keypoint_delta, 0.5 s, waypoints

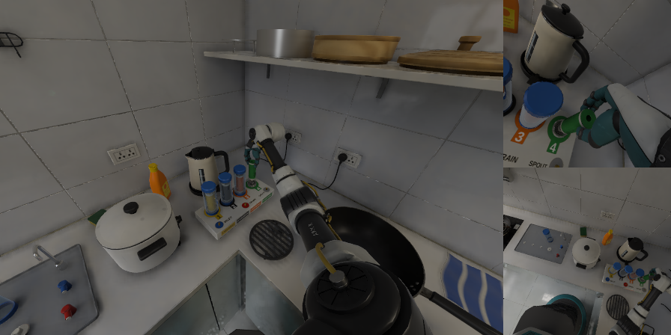R 14 480 708, 0 100 0, -64 0 77, 27, tips 15 25 124, 24 66 126, 6 67 125, -10 43 56, -22 42 51. Base. Head -45 34. Camera 1465, 1 58 81, 100 -2 0

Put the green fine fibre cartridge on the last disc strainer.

R500504499491499512509499490t503525492i497486496m500489496r499500500l501499500 B500500500 E500500
